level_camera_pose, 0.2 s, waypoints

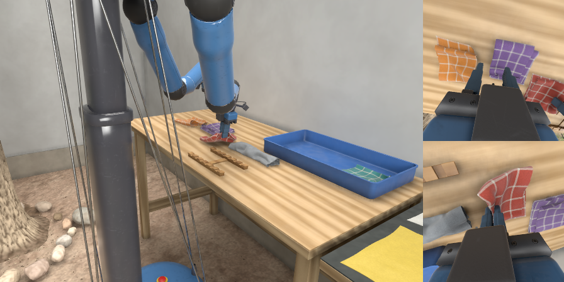R 62 429 1347, -10 98 17, -53 -20 82, 7. L 7 356 1619, 11 98 14, 54 5 -84, 44. Base. Camera 478, 0 32 95, 100 -1 0
R515607587490598517447480582007 L502589655511598514554505416044 B500500500

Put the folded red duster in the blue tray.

R514603588490598515447482583006
